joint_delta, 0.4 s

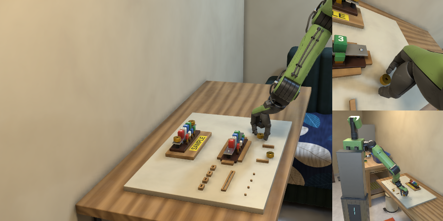R joints -47 45 94 -62 126, 108 -521 854, 0 0 -100, -12 -99 0, 23, tips 15 20 125, 15 73 125, 7 43 75, -10 40 66. Torso joints 899. Base. Camera 1215 470 1491, -54 -77 -34, -81 58 -5

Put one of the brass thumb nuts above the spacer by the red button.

R500500500500500485t500511500i500491500m500500500r500500500 B500500500
